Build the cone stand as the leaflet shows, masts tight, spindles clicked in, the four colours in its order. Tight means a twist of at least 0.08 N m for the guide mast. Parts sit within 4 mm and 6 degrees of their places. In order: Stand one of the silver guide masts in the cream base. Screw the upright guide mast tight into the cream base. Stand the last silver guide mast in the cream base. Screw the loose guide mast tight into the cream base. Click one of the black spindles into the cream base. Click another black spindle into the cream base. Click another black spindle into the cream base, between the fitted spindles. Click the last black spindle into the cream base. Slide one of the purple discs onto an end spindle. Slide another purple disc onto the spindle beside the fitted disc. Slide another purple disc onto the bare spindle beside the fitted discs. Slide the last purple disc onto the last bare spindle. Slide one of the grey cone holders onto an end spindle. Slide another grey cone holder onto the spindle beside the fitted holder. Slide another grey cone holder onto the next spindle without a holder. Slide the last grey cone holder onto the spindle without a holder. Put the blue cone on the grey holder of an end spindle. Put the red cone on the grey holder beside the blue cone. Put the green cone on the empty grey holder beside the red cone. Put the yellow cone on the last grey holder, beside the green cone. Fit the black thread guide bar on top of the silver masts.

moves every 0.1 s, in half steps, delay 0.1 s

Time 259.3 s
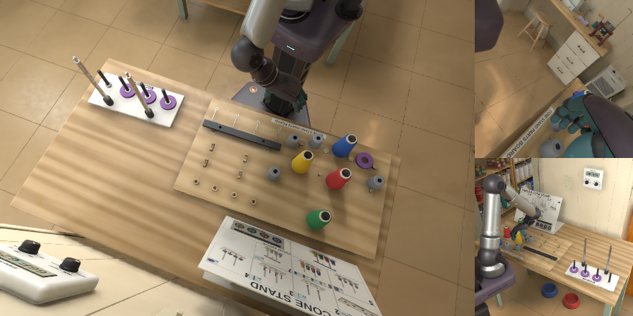C570 R543672360501600500600499502069t515505624i521589625m504589625r488589622l473590609e542557409

R639496438499462497500e542522454
R639496438499462497500
R641498439501464498500
R641500439500466500500
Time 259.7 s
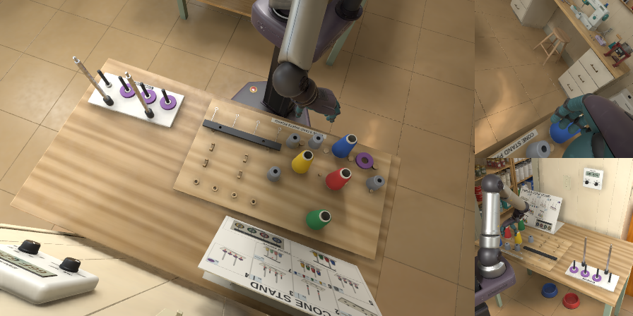C570 R565672350501600501597498523069t515505624i521589625m504589625r488589622l473590609e548561401

R639504438498466499500
R638512440498468499500e554550436
R636524440498470499500e562562431
R632540443498472499500e564574425
